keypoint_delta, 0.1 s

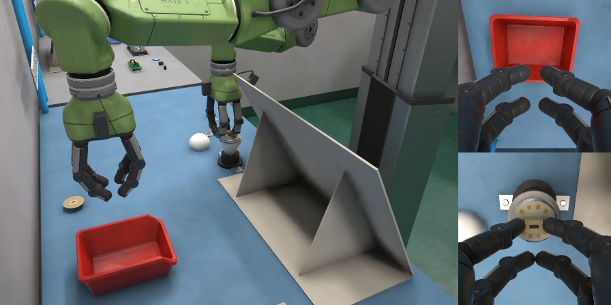R -14 418 831, 0 100 0, 44 0 -90, 15, tips 18 -16 147, 18 15 146, -18 8 144, -18 -8 144. L -180 329 473, 0 100 0, 92 0 39, 8, tips 18 12 147, 18 -12 147, -18 -12 147, -18 12 146. Base. Camera 515, 0 50 87, 100 0 0

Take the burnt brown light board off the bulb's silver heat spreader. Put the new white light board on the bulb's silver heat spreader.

R496486507496501505501501495t500496500i500504500m500506501r500494501 L500500500504500502496500498t500500500i500499500m500500500r500500500 B500500500
